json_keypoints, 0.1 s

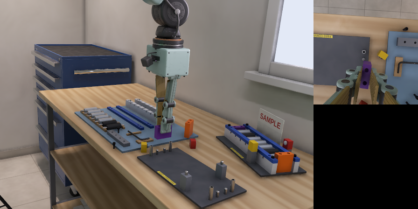R 967 -210 105, 2 1 -100, 8 100 1, 17. Base. Camera 421 -951 429, 55 79 -27, 83 -56 6
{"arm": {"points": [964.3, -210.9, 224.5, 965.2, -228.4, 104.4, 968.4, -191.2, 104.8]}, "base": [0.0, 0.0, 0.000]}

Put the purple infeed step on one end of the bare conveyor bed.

{"arm": {"points": [957.9, -217.0, 201.6, 957.5, -231.1, 81.6, 957.9, -203.1, 81.6]}, "base": [0.0, 0.1, 0.000]}
